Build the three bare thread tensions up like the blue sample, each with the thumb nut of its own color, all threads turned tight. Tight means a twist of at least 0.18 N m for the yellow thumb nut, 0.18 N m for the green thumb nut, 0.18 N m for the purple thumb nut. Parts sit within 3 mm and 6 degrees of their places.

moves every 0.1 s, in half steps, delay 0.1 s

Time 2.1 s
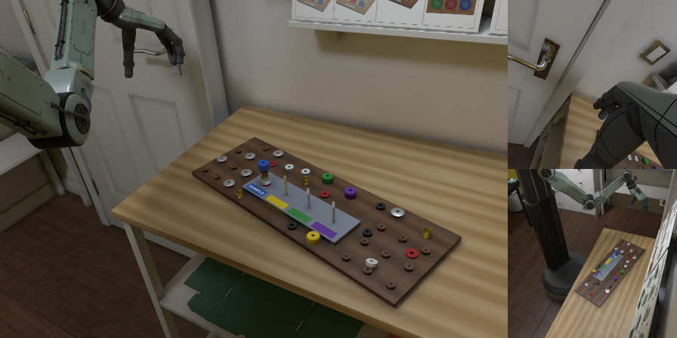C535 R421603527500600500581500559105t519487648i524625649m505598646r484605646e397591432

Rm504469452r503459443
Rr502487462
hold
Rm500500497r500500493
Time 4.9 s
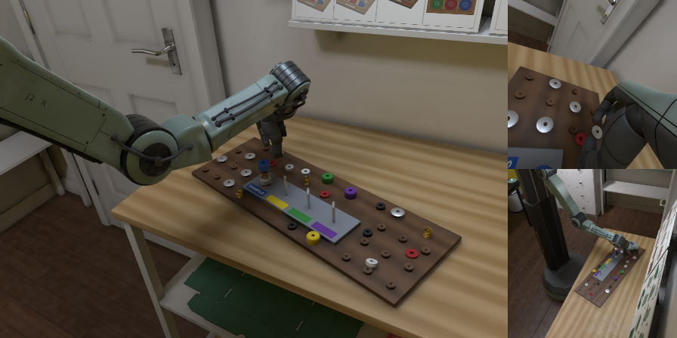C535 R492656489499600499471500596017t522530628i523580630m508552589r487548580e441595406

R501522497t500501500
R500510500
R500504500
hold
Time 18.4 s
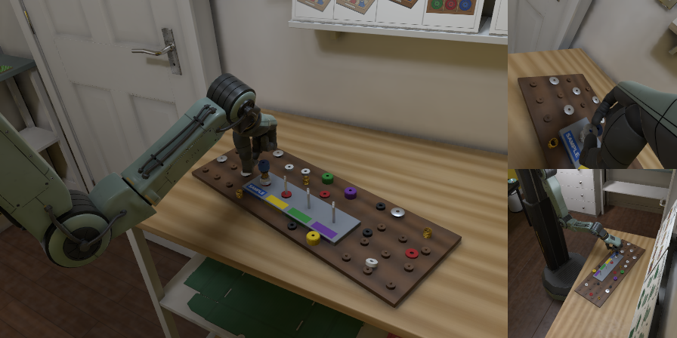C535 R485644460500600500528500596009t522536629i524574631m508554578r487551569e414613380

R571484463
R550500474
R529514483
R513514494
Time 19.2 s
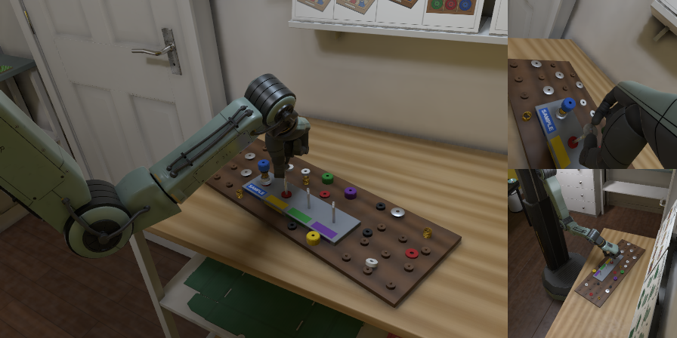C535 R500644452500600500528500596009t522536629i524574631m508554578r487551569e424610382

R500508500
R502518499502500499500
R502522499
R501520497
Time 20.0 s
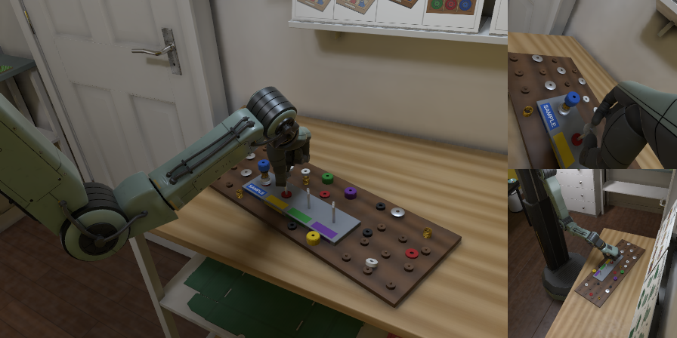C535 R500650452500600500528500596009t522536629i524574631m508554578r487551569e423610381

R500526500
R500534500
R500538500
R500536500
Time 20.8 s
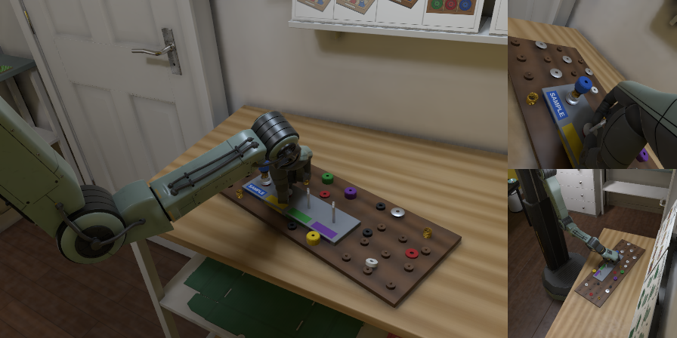C535 R500661451500600500528500596009t523536629i524574631m508554578r487551569e421611380

hold
Rt500498500i500501500
Rt500497500i499505500m500499504r500499504
Rt500494500i499508500m500499507r500499506
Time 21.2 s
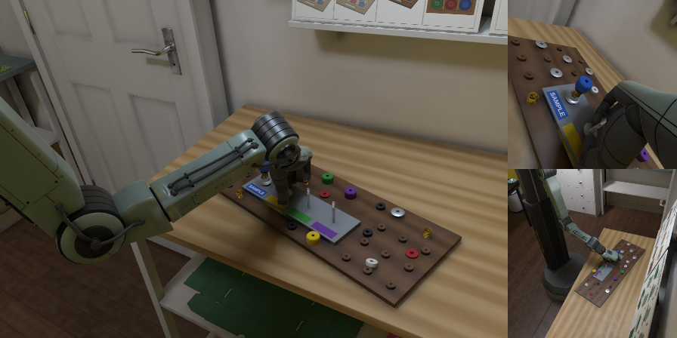C535 R500661451500600500528500596011t523534629i524576631m508554578r487550569e421611380

Ri499507500m500499508r500498507
Rm500500506r500499506
Rm500500504r500499504
Rm500500503r500500503
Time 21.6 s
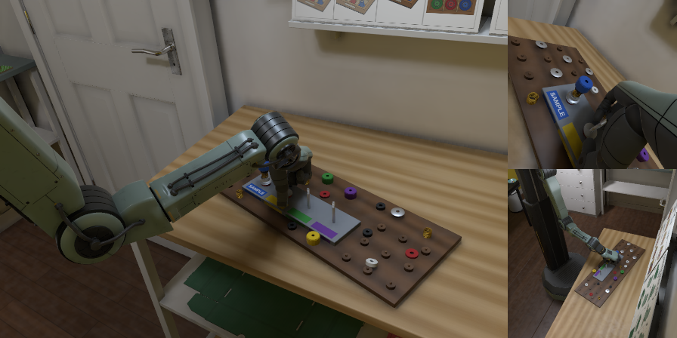C535 R500661451500600500528500596020t522528629i523583631m508552587r487548578e421611380

hold
hold
R500492500
R498480501
R498464501
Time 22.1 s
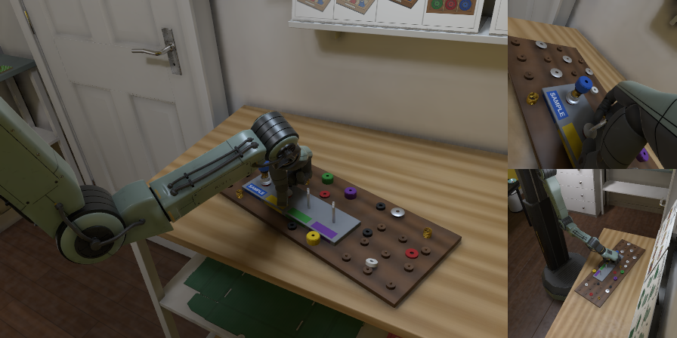C535 R500661451500600500528500596020t522528629i523584631m508552589r487548580e421611380

R496448505
R485440517
R472442530
R457456550
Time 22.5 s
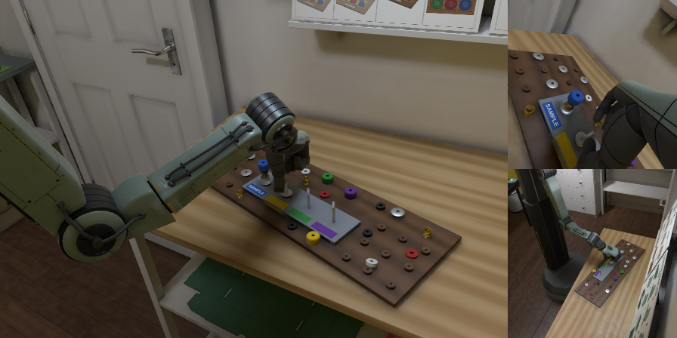C535 R499650453501600501528499596020t522528629i523584631m508552589r487548580e421611381

R443474566
R434488575
R432498579
R432504579
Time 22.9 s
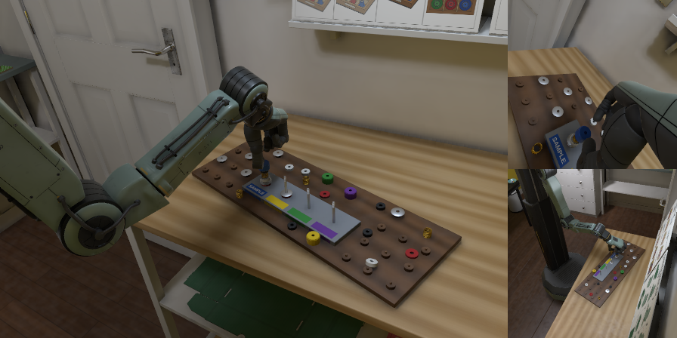C535 R487644466500600500528500596020t522528629i523584631m508552589r487548580e419611385

R432512579
R430530580
R432546579
R439556571
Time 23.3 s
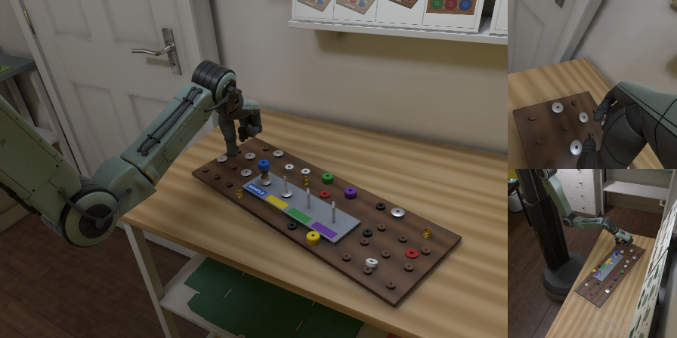C535 R470648486500600500528500596020t522528629i523584631m508552589r487548580e413610391

R449560560
R464546540
R479528523
R492512510
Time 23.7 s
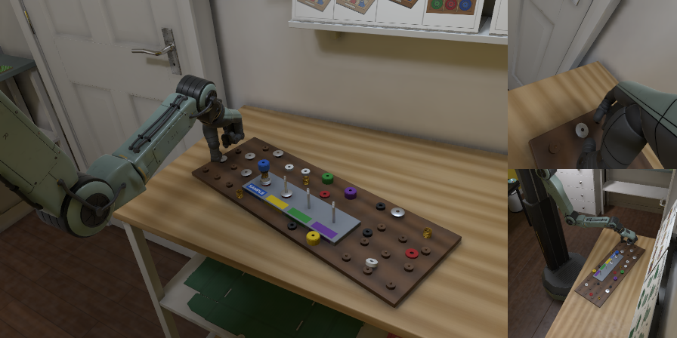C535 R460659497500600499528500596020t522528629i522584631m508552589r487548580e412610394

hold
hold
R500508500
R500514500
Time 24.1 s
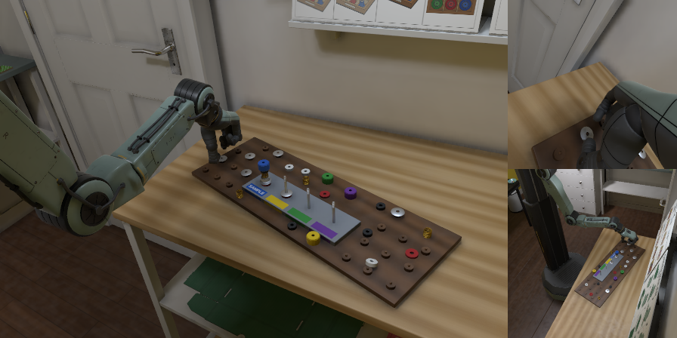C535 R459660498500600500528500596020t522528629i523584631m508552589r487548580e411610394

R499516498
R501514497
R502512499
R500508500
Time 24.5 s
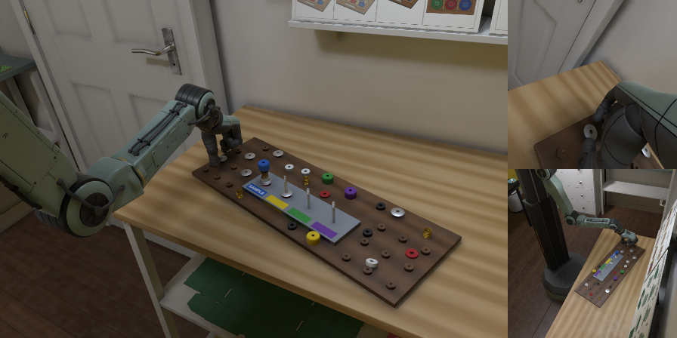C535 R459664498500600500528500596020t522528629i523584631m508552589r487548580e411610394

R500504500
R500502500
hold
Rt500502500i501498500
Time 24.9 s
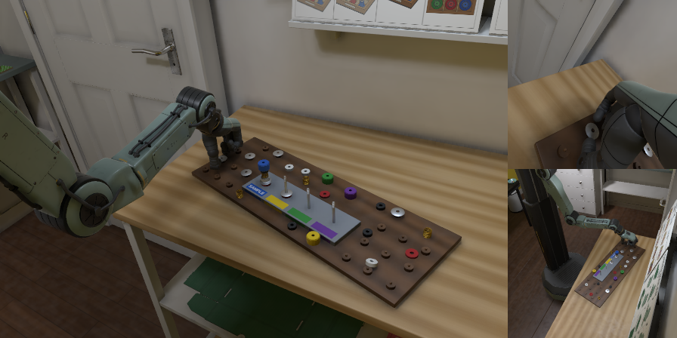C535 R459665498500600500528500596020t522528629i523584631m508552589r487548580e411610394

Rt500505500i501495500
Ri501495500
Ri500495500
Rt500502500i500495500
Rt500502500i501495500
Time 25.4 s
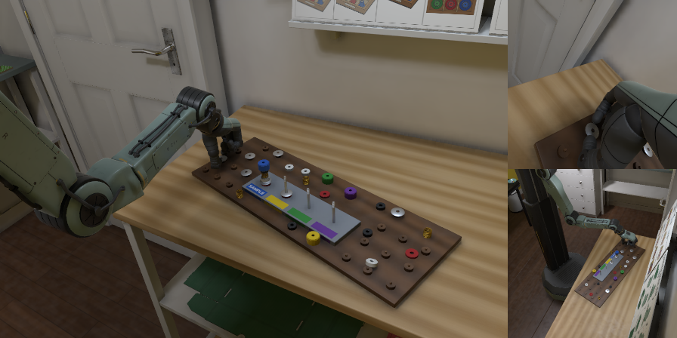C535 R459665498500600500528500596013t523533629i524578631m508552589r487548580e411610394

Rt500503500i501495500
Rt500499499i500499499
Rt500502499i500497498m500500497r500500498
Rm500499496r500500496
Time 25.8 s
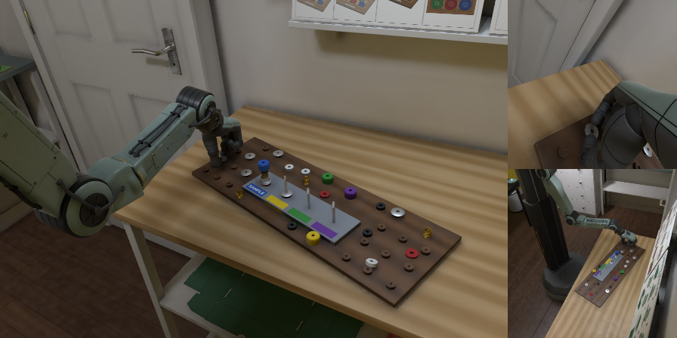C535 R459664498500600500528499596010t522534629i524574631m508552589r487548580e411610394

Rt500504499i500497499m500500496
Ri500496499m500500496r500500496
Rm500500496r500500497
Rm500500496r500500497
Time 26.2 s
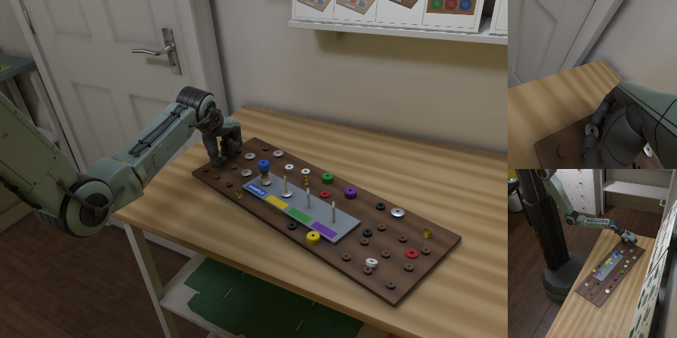C535 R459664498500600500528499596009t522535629i524574631m508552584r487548575e411610394

Rm500500496r500501497
hold
R500496500m500501498r500501498
R500490500
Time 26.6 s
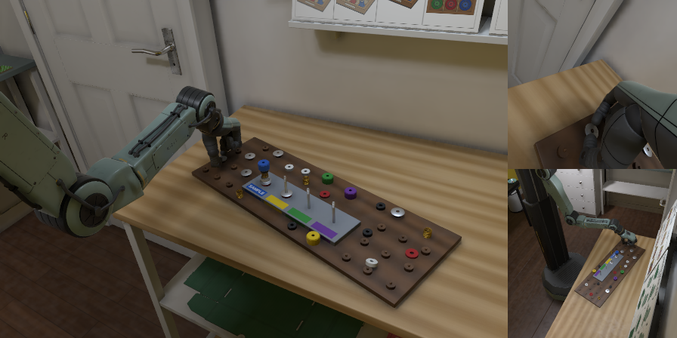C535 R459664498500600500528499596009t522535629i524574631m508552579r487549571e411610394

R502480499i501496498m500501499r500501498
R504470495
R513458484
R528450470
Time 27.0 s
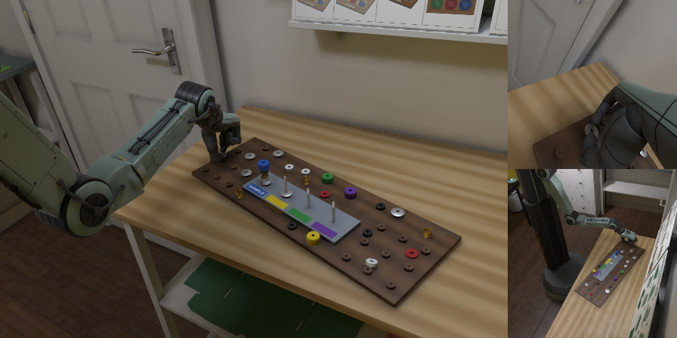C535 R460660498500600500528499596009t523536629i524574631m508553578r487550569e411610394

R543446450
R555448435
R565456424
R568466421
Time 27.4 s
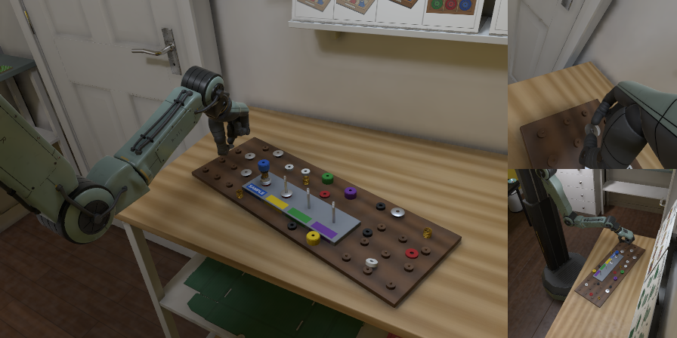C535 R469649488501600501528499596009t523536629i524574631m508553578r487550569e413611390

R570478420
R570486420
R570494420
R568498421
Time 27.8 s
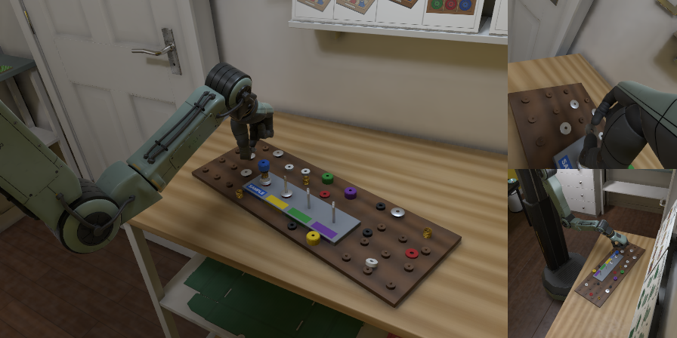C535 R483643470500600501528499596009t523536629i524574631m508553578r487551569e417611385

R561500429
R551500440
R537502459
R522502476
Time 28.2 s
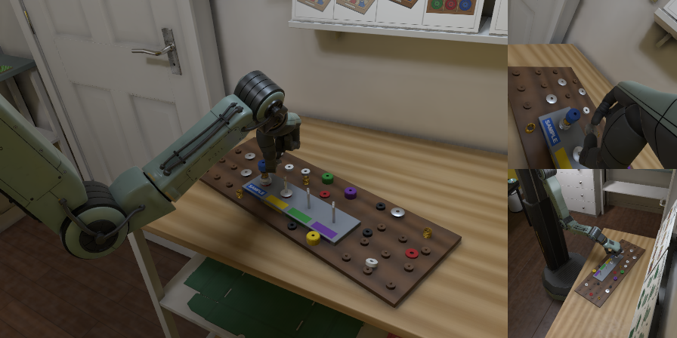C535 R498643453500600501528499596009t523536629i524574631m508553578r487550569e423610382

R509502489
R502506499
hold
R500502500
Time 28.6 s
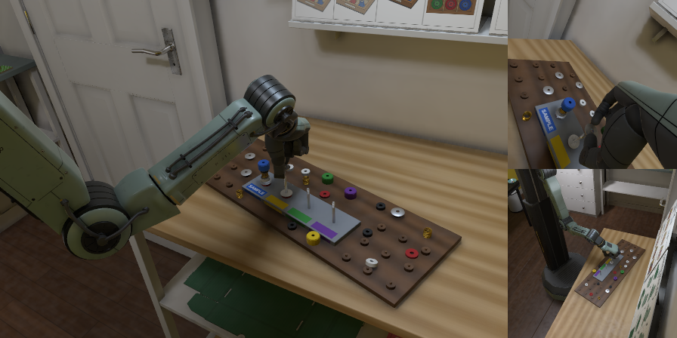C535 R500644451500600501528499596009t523536629i524574631m508553578r487550569e423610381

hold
hold
R501508502
R499516503498502501500
R498520501
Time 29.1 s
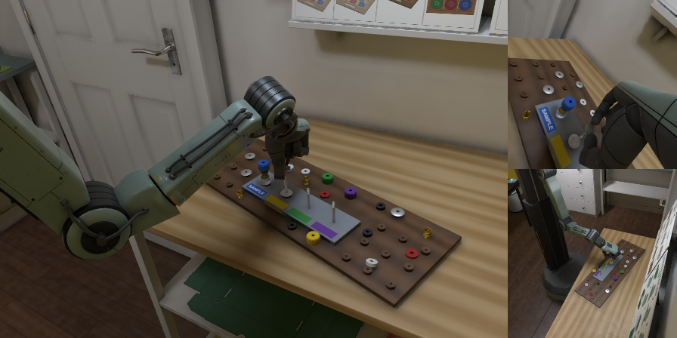C535 R500645451500600500528499596009t523536629i524574631m508553578r487550569e423610381

R500520500500500500500
R500516500
R500514500
R500516500
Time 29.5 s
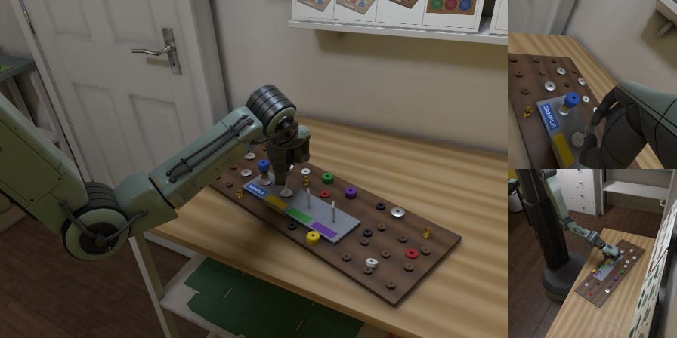C535 R500649452500600500529500596009t523536629i524574631m508553578r487551569e423610381

R500522500
R500536500
R499546498
R500540500
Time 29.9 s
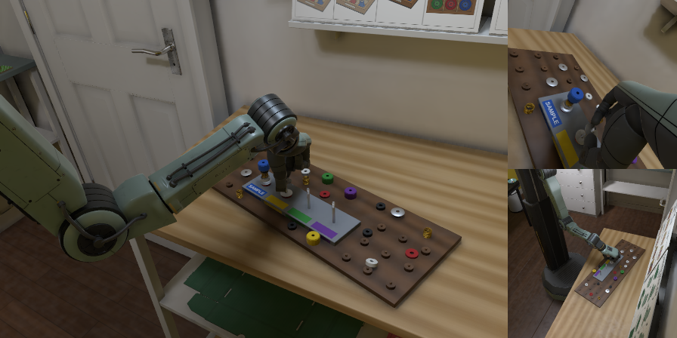C535 R500654452500600500529500596009t523536629i524574631m508553578r487551569e422611381

R500526500t500502499i500497498
R500512500t500501500i500499500
Rt500499500i500501500
hold
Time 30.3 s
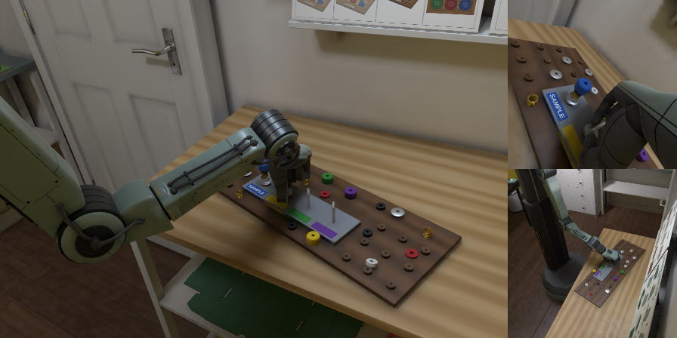C535 R500660452500600500529500596009t523536629i524574631m508553578r487550569e421611380

Rt500499500i500501500
Rt500498500i500502500
Rt500496500i500504500
Rt500493501i499508500m500499503r500499503
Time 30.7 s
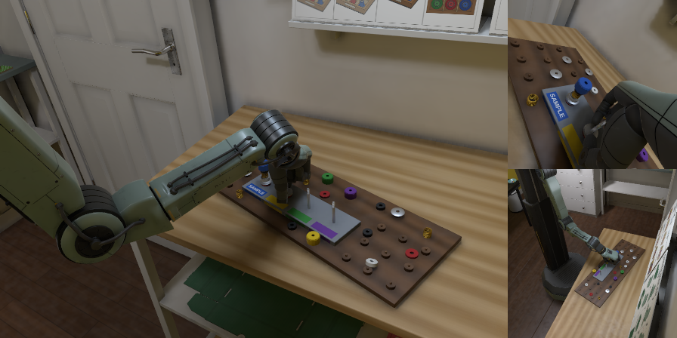C535 R500661452500600500529500596011t523534629i524576631m508553578r487550569e421611380

Rt500495500m500499507r500499506
R500500500t499499500m500500507r500499507
Rm500500507r500499506
Rt500501500r500499504
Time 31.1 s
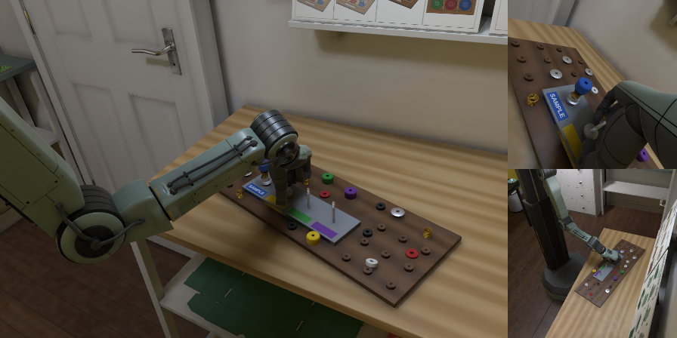C535 R500661452500600500529500596021t523528629i523583631m508552584r487549575e421611380

Rm500500503r500500503
Rr500500502
hold
hold
R500492500
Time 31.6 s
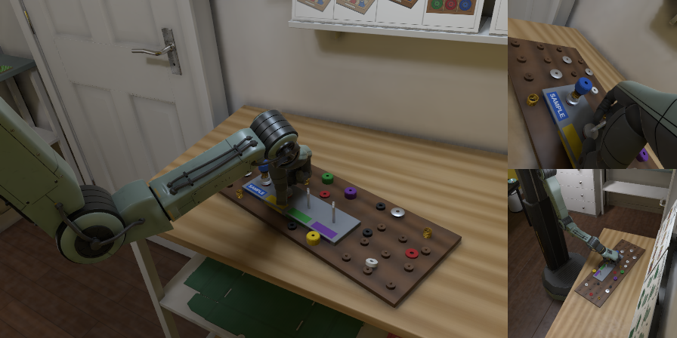C535 R500661452500600500529500596020t522529629i523584631m508553589r487548580e421611380

R500482500
R500464500
R499450503t500502500i500498500
R500440507500498500500t500501499i500498499
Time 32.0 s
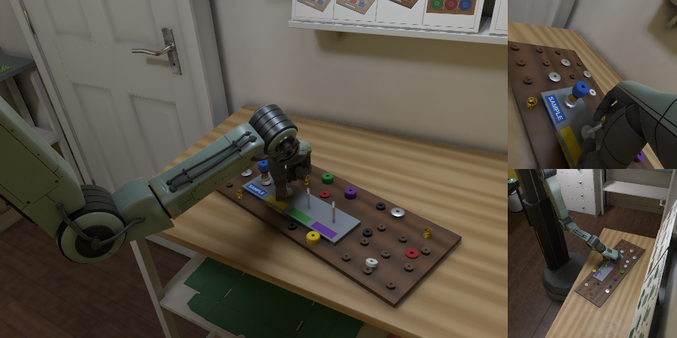C535 R500656451500600500529500596020t522529629i523584631m508553589r487548580e421611380

R501440516500496500500t500503499i500496499m500500498r500500498
R504458536500492500500t500502500i500498500m500500501r499500500
R507486558498490501500t500501500i500498500m499500500r500500499
R509522578499486503500t500499500i500501500m500500501r500500501
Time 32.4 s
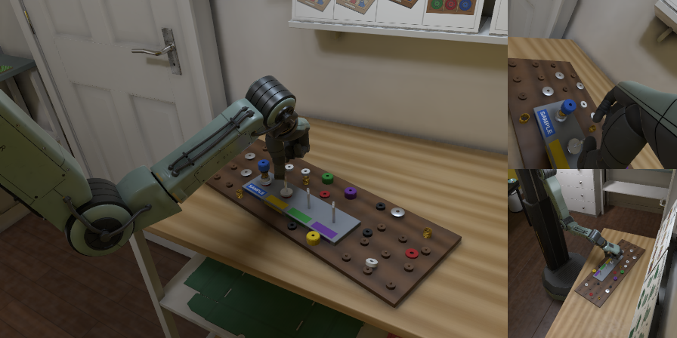C535 R500645456501600500526500597016t523531628i523580630m508553588r487548579e425609383

R510548592501482502500t499500500i500501500
R510560587502482499500t500501500
R508560574502486499500
R505544552502490499500
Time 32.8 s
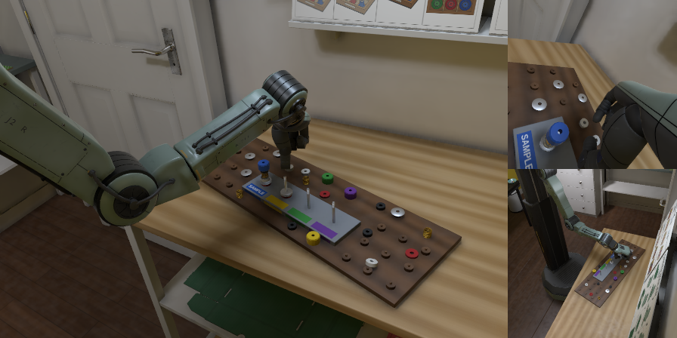C535 R502653474499600499514501599016t522532628i523581630m508553589r487548580e434603394

R504526531502494499500
R502512513
hold
R500502500502500499500
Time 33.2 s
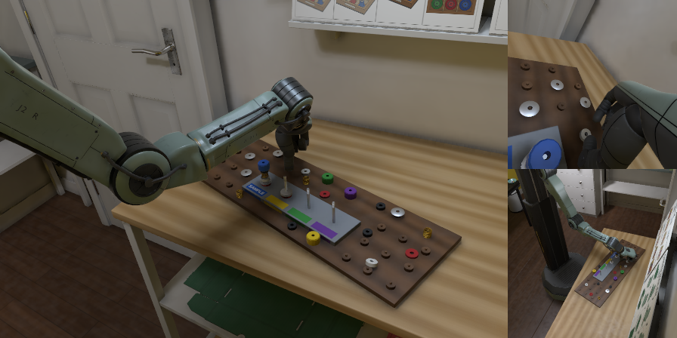C535 R503660482499600499509501600015t522533628i523581630m508553589r487548580e438600399

hold
R500502500
R499510498502500499500
R499518498501498497500
